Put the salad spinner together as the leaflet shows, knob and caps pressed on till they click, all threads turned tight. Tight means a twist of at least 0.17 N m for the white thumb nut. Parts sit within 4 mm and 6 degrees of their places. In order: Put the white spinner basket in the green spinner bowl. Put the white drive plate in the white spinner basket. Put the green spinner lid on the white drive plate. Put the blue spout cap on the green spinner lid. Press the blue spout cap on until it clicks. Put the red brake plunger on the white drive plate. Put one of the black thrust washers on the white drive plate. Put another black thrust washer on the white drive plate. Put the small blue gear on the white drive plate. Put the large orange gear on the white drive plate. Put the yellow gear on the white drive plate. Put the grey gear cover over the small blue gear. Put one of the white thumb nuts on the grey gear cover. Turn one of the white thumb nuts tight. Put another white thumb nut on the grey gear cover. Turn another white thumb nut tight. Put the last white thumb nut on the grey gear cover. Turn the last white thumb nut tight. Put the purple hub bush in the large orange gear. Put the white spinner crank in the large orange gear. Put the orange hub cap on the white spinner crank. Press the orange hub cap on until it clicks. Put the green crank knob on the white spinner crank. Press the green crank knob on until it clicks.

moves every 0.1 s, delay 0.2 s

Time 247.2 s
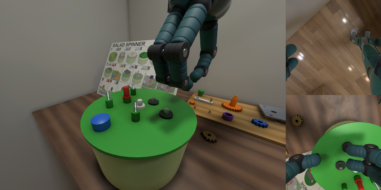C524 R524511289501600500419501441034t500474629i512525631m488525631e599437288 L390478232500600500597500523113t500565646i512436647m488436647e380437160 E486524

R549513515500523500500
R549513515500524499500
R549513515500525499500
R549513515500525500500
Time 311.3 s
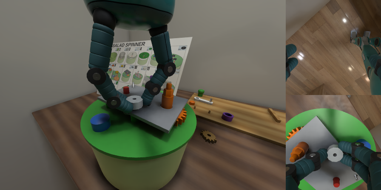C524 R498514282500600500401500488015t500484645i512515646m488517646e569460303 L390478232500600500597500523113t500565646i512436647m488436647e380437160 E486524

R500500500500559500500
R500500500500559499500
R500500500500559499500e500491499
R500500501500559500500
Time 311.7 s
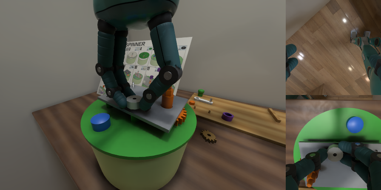C524 R498514282500600500429500570015t500484645i512515646m488517646e569457302 L390478232500600501597500523113t500565646i512436647m488436647e380437160 E486524

R500500501500559500500
R500501501500559500500
R500500501500559500500
R500500501500557499500
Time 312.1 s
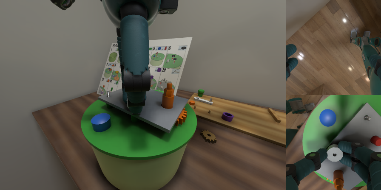C524 R497514282500600500510500599015t500484645i512515646m488516646e569454302 L390478232500600501597500523113t500565646i512436647m488436647e380438160 E486524

R500501501499546499500
R500500501500533500500t500509497i500495498m500493497e501494499
R501500501500518500500t500503499i500498499m500497499
R501500501500506500500t500499500i500501500m500501500
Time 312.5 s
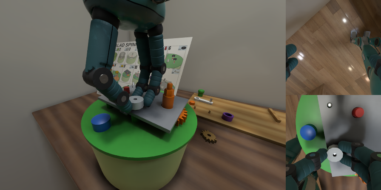C524 R497514282500600500574500567016t500483645i512515646m488516646e568452302 L390478232500600500597500523113t500565646i512436647m488436647e380437160 E486524

Rt500498500i500502500m500502500
Rt500498499i500504500m500503500
Ri500503500m500503500
Rm500502500
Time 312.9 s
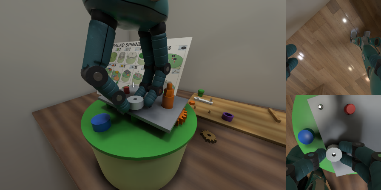C524 R497514282500600500575500566020t500480645i512517646m488518646e569452301 L390478232500600500597500523113t500565646i512436647m488436647e380437160 E486524

hold
R500499500
R500494500
R499488500500496500500
R498491499500476500500
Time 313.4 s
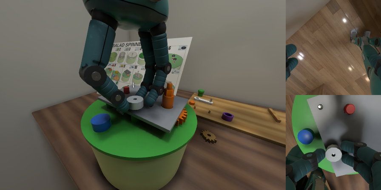C524 R497513282500600500575500566023t500479645i512519646m488520646e569451301 L390478232500600500597500523113t500565646i512436647m488436647e380437160 E486524

R496497498500455500500t500499500i500501500
R497500499500446500500t500499501
R499500500500444501500i500501501m500501500
R501500500500443501500t500499501i500501501e501505501
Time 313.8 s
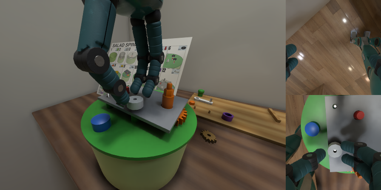C524 R496511282501600500538500592023t500479644i512519646m488520646e567452302 L390478232500600500597500523113t500565646i512436647m488436647e380438160 E486524

R501500499500443500500
R501500500500443500500
R500500501500444501500
R500500501500444501500
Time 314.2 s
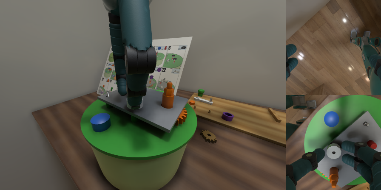C524 R496510282500600500445500584026t500478646i512521647m488521646e567455302 L390478232500600501597500523113t500565646i512436647m488436647e380437160 E486524

R501500500500444500500
R500500501500444500500e500504500
R500500501500443501500
R500501500500443501500
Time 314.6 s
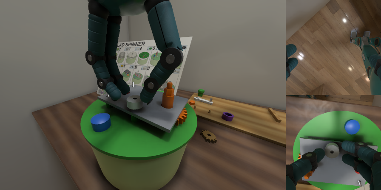C524 R497510282500600500401500514026t500478646i512521647m488521646e567458303 L390478232500600501597500523113t500565646i512436647m488436647e380437160 E486524

R500501500501444500500
R499500501501444500500
R499500501500443500500
R500500501500444500500e499503501
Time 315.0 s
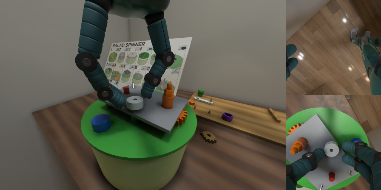C524 R497511282500600500418500442026t500478646i512521647m488521646e567462303 L390478232500600500597500523113t500565646i512436647m488436647e379438160 E486524

R500500500500444501500
R499500500500443501500
R499499500501443501500
R499500500501444500500
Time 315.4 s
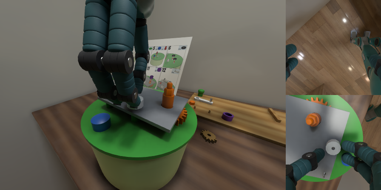C524 R496510282500600500491500400026t500478646i512521647m488521646e566464303 L390478232500600500597500523113t500565646i512436647m488436647e380437160 E486524

R500500499500444500500
R500500499500444500500e500502500
R502500500500444500500e503490499
R503500500500444501500e505489499
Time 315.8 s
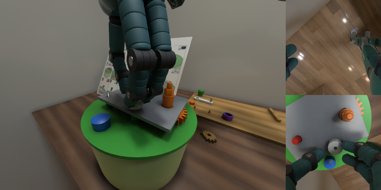C524 R496510282500600500576500436026t500478646i512521647m488521646e566466303 L390478232500600500597500523113t500565646i512436647m488436647e380437160 E486524

R502500500500447501500
R502501500500467500500
hold
hold
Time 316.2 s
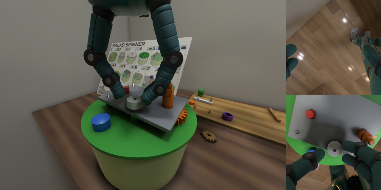C524 R497510282500600500600500501026t500478646i512521647m488521646e567464303 L390478232500600500597500523113t500565646i512436647m488436647e379437160 E486524

R500499500500500500500
hold
R500501500
R500507500
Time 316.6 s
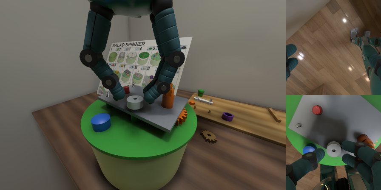C524 R497510282500600500600500502026t500478646i512521647m488521646e567464303 L390478232500600501597500523113t500565646i512436647m488436647e380437160 E486524

R500512500t500504500i500495500m500497500
R500509500t500505500m500496500
Rt500505500i500495500m500496500
Rt500500499i500496500m500496500
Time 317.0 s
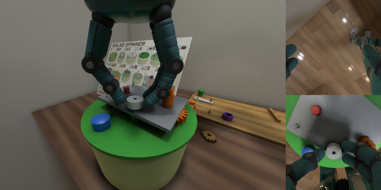C524 R497514282501600500600499502022t500480646i512519647m488520646e567466303 L390478232500600500597500523113t500565646i512436647m488436647e380437160 E486524

Rt500499500i500499500m500496501
Rt500506498i500496498m500498499
Rt500512496i500493497m500495498
hold
R500500500500504500500m500495498
R500500500500525500500i500493498m500494498
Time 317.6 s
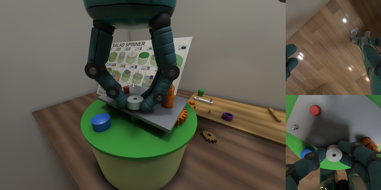C524 R497514282500600500600500502016t500482645i512515646m488516646e567466303 L390478232500600500597500523113t500565646i512436647m488436647e380437160 E486524

R500500501500547500500
R500500501500556500500
R500500501500558500500t500510496i500492497m500492497e502493500
R500500501500559500500t500512496i500491497m500491497
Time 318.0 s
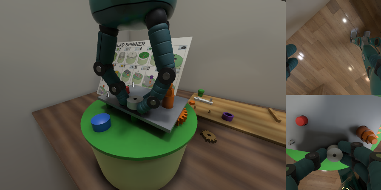C524 R497514282500600500584500446016t500483645i512515646m488517646e568465303 L390478232500600500597500523113t500565646i512436647m488436647e380437160 E486524

R500500500500559499500
R501500500500559499500
R501500500500559500500t500512495
R501500500500559500500m500491496
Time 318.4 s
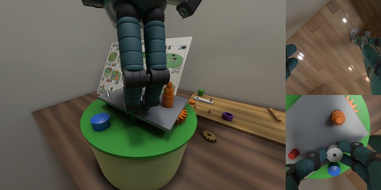C524 R497514282500600500500500400015t500483645i512515646m488517646e568463303 L390477232500600500597500523113t500565646i512436647m488436647e380437160 E486524

R501500500499559500500
R500500500499559500500e502492499
R500500500500558500500
R500500499500558499500
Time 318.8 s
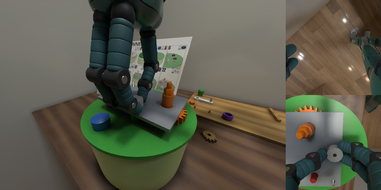C524 R498514282500600500429500429015t500484645i512515646m488517646e569460303 L390477232500600501597500523113t500565646i512436647m488436647e380437160 E486524

R500500500499559499500
R500500500499559500500
R500500500500559500500
R500500500500559500500
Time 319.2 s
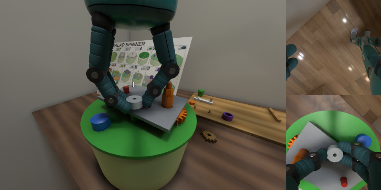C524 R498514282500600500401500511015t500484645i512515647m488517646e569458303 L390478232500600500597500523113t500565646i512436647m488436647e380437160 E486524

R500500500500559499500
R500500500500559499500e500491499
R500500500500559500500
R500500500500559500500
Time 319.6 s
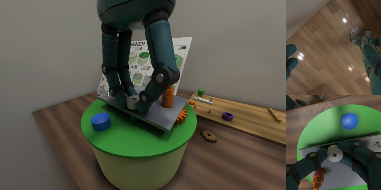C524 R497514282500600500446500584015t500484645i512515647m488517646e569456302 L390478232500600501597500523113t500565646i512436647m488436647e380437160 E486524

R500500501499559500500
R500500501499558500500
R500500501500556499500
R500500501500547499500e499491499
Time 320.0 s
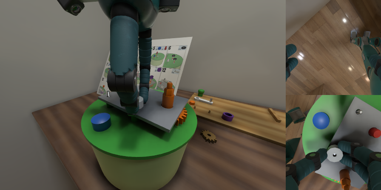C524 R497514282500600500542500591015t500483645i512515646m488517646e569453302 L390478232500600500597500523113t500565646i512436647m488436647e380437160 E486524

R500500500500533500500t500509497i500493497m500493498
R500500500500518500500t500503499i500498499m500498499
Rt500499500i500501500m500501500
Rt500498500i500502500m500502500
